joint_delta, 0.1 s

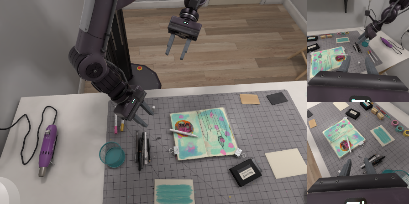R joints 123 -7 139 118 55 -20 -28, 497 -334 170, 57 17 -81, 26 -97 -2, 40. L joints 44 33 -52 120 -50 -20 -109, 435 -106 268, 26 -83 -49, -95 -32 4, 45. Torso joints 724. Camera 656 -494 718, -30 36 -88, 76 65 1

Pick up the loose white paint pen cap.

R459468544425461510542500 L502440439451514412490501
